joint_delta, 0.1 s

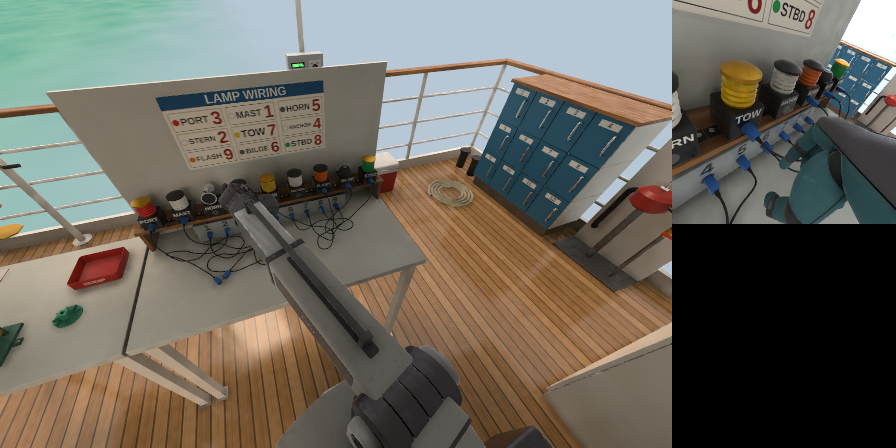R joints -13 91 171 -38 -73 98, 792 66 182, 32 8 -95, 29 -96 1, 13, tips 15 24 122, 15 70 123, 7 34 80, -9 30 75, -18 31 65. Torso joints 674. Base. Camera 27 136 836, 64 -31 -71, -44 -90 0

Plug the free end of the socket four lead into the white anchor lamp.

R498506506533475301501t500500500i500500500m500501503r500501503l500501504 B500500500
